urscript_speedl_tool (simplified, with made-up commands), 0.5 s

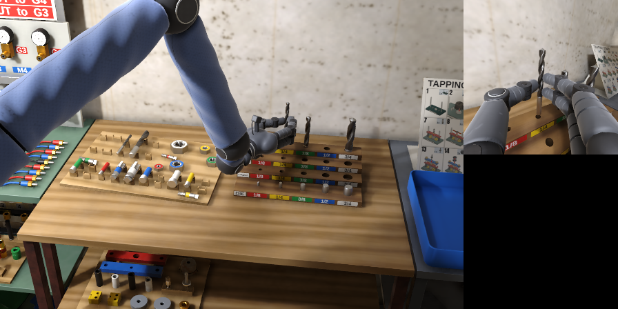R 166 813 1485, 62 0 78, 78 1 -62, 6, tips 0 -15 176, 15 13 178, -15 13 178. Base. Camera 967, 0 53 85, 100 -1 0

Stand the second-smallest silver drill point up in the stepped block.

speedl(in_tool([-0.022, -0.001, 0.003, 0.02, 0.02, 0.01]), a=5)
rq_move(255)
set_thumb([0.000, 0.000, 0.000])
set_index([0.000, 0.000, 0.000])
set_middle([0.000, 0.000, 0.000])
set_base([0.000, 0.000, 0.000])
